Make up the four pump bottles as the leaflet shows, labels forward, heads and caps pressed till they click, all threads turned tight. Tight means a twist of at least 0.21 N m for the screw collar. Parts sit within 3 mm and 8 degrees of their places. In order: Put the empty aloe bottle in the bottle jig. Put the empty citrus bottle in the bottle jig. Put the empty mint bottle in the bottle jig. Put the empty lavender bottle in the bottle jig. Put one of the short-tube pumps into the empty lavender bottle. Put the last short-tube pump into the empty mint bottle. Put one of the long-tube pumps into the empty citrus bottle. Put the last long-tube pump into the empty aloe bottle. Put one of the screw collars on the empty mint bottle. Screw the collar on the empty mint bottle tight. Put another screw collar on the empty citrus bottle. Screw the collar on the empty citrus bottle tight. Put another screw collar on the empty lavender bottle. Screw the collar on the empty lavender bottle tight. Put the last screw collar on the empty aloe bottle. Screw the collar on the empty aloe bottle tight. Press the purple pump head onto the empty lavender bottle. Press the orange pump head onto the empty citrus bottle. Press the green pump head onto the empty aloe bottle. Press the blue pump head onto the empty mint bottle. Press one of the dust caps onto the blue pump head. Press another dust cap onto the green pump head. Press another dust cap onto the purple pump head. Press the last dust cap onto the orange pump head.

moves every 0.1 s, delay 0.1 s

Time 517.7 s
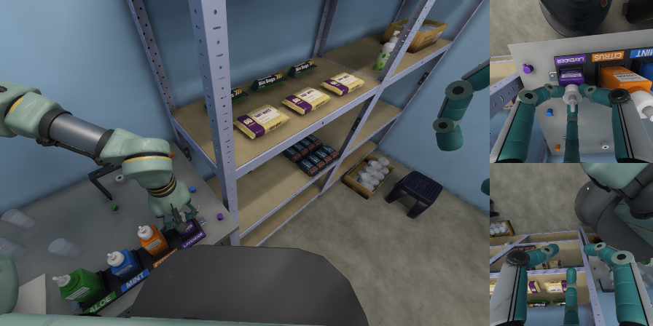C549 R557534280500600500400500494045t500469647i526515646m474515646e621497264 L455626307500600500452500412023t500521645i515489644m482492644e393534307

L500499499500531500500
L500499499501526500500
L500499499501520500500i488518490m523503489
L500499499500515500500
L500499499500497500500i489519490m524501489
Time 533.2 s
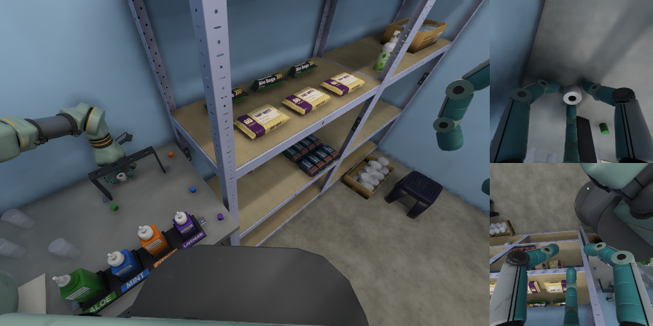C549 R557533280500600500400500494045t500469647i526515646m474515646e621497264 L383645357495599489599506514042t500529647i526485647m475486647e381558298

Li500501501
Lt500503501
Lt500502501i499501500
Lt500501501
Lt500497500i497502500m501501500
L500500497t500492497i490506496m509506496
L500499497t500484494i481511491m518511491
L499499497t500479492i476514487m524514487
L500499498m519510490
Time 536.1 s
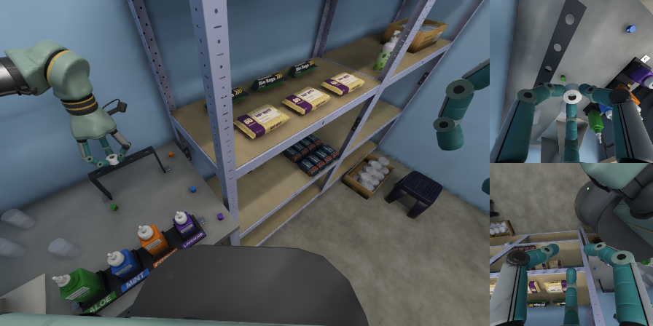C549 R557533280500600500400500494045t500469647i526515646m474515646e621497264 L408601337495599489599506514023t500522645i517490644m484491644e373532285

L548498466
L538498472
L524499482
L513499490
L505499495
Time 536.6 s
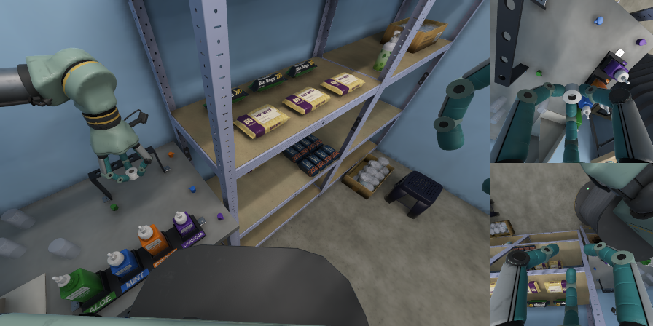C549 R557533280500600500400500494045t500469647i526515646m474515646e621497264 L426600325495599489599507514023t500522645i517490644m484491644e375532287

hold
hold
hold
B500500501
B500500508
B500500521
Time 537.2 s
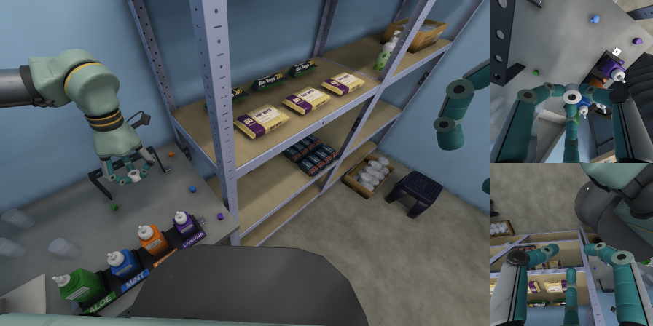C549 R557533280500600500400500494045t500469647i526515646m474515646e621497264 L427600324495599489599506514023t500522645i517490644m484491644e375532288

B500500536
B500500550
B500500561
B500500570
B500500574
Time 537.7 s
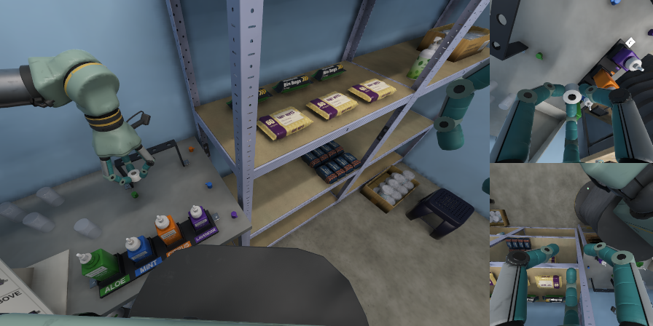C549 R557533280500600500400500494045t500469647i526515646m474515646e621497264 L427600324495599489599506514023t500522645i517490644m484491644e375532288

B500500575
B500500573
B500500567
B500500558
B500500546
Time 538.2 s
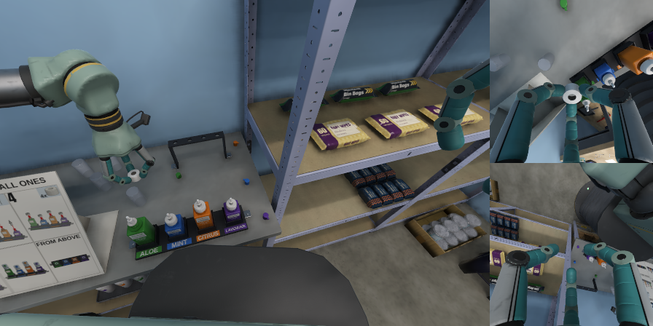C549 R557533280500600500400500494045t500469647i526515646m474515646e621497264 L427600324496599489599506514023t500522645i517490644m484491644e375532288

B500500532
B500500516
hold
hold
hold
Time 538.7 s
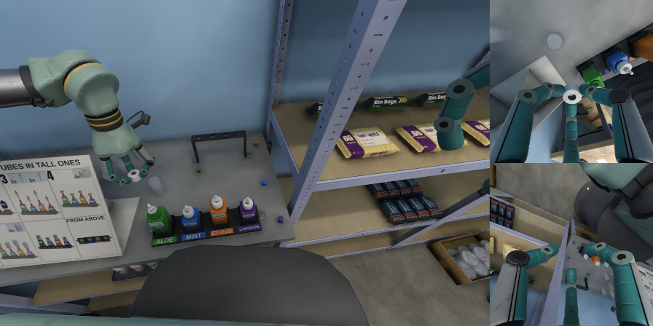C549 R557533280500600500400500494045t500469647i526515646m474515646e621497264 L427600324496599489599506514023t500522645i517490644m484491644e375532288

hold
hold
L500494499501488501500
L500488498503476501500
L503485494504462502500
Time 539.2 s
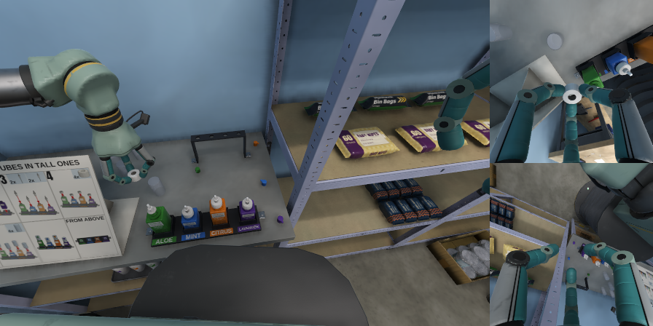C549 R557533280500600500400500494045t500469647i526515646m474515646e621497264 L427600324495599489598507519023t500522645i517490644m484491644e375532288

L507485488505454502500
L510489483504448503500
L512493480504446502500
L513498478504444502500
L513501477504444501500
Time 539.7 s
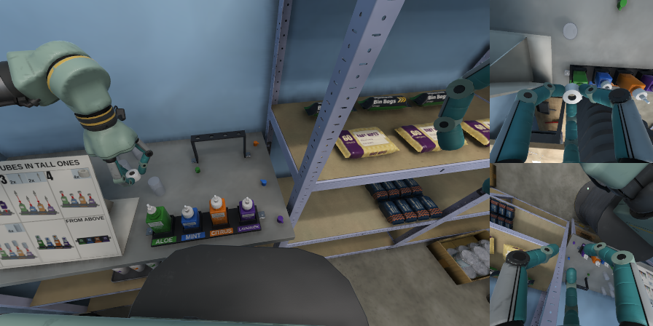C549 R557533280500600500400500494045t500469647i526515646m474515646e621497264 L430595320498600493568506573023t500522645i517490644m484491644e373533285

L513504477503444500500e496509497
L513506478503444500500
L513508479502444499500
L512510481502444499500
L510513484501446499500
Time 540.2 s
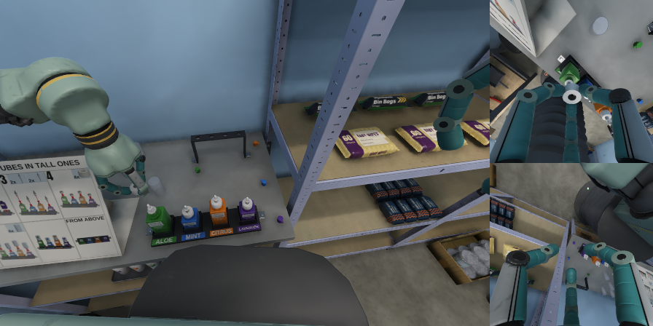C549 R557533280500600500400500494045t500469647i526515646m474515646e621497264 L435598312501600497500503600023t500522645i517490644m484491644e371537284

L507514487501450498500
L505514492501457498500
L502513495501466498500
L501512497501478499500
L500512498500488500500
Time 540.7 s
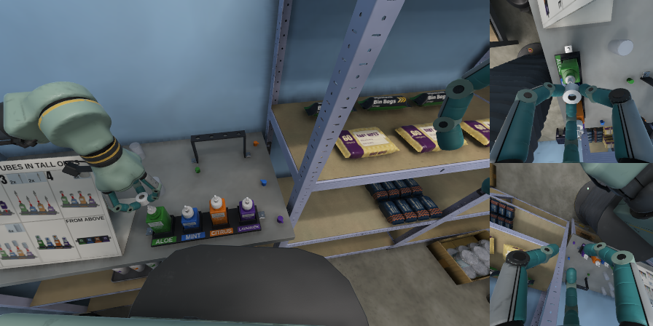C549 R557533280500600500400500494045t500469647i526515646m474515646e621497264 L438603308504600500444502583023t500522645i517490644m484491644e370543284

L501511498
L501510499
L501507499
L500505499
hold
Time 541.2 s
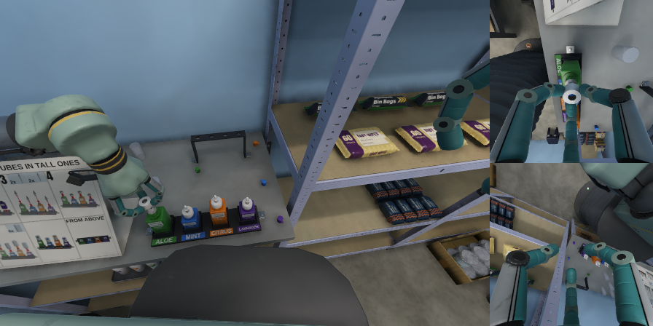C549 R557533280500600500400500494045t500469647i526515646m474515646e621497264 L438608308504600500438502579023t500522645i517490644m484491644e370545284

L500502499
hold
hold
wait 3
L501499497501500499500
L502500496502500498500
